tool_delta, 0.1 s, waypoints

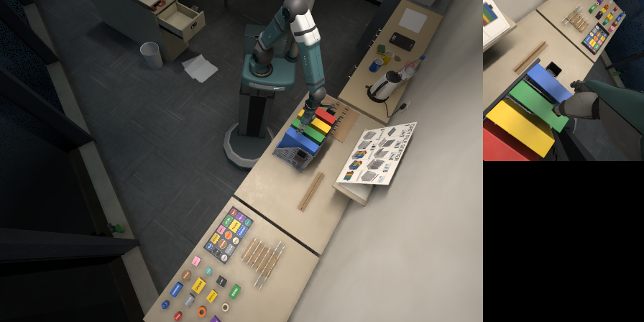R 410 1069 678, 39 80 46, -50 60 -63, 69, tips 31 55 117, 26 136 105, 4 142 112. Base. Camera 2286, 3 93 36, 100 -3 0

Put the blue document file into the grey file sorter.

R508494504500495496499t500499500i501500500m500500500 B500500500
